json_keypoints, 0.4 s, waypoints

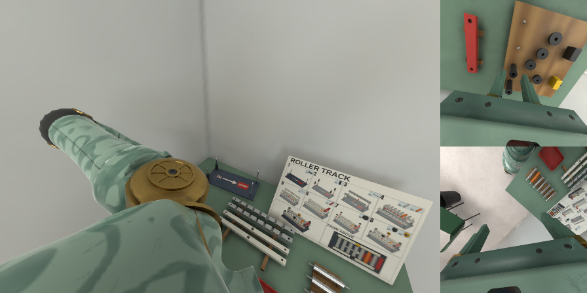R 379 -161 1356, 0 0 -100, 0 100 0, 110. L 14 588 878, 0 0 -100, -81 -58 0, 32. Base. Head 72 32. Camera 78 85 1442, 27 81 -53, 95 -31 0
{"right": {"points": [378.5, -161.2, 1475.7, 378.6, -226.1, 1355.6, 378.7, -96.1, 1355.7]}, "left": {"points": [13.9, 587.8, 997.5, -7.0, 573.0, 877.5, 35.0, 603.2, 877.6]}, "base": [0.0, 0.0, 0.000], "head": [1.252, 0.553]}

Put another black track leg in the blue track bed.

{"right": {"points": [378.9, -160.7, 1475.6, 378.9, -225.6, 1355.6, 379.0, -95.6, 1355.7]}, "left": {"points": [15.0, 586.9, 975.1, -5.8, 572.1, 855.0, 36.2, 602.4, 855.1]}, "head": [1.251, 0.553]}
